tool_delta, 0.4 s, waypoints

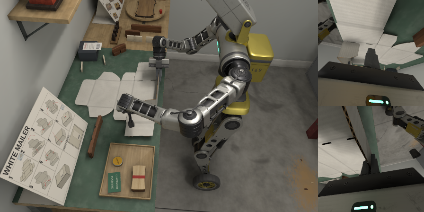R 34 1004 1028, 2 88 -47, 100 -6 -7, 3. L -100 968 771, 3 86 50, -100 0 7, 0. Base. Camera 1082, 3 77 64, 100 -4 0

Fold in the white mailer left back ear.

R488495474493497504502 L543565521500492500500 B500500500
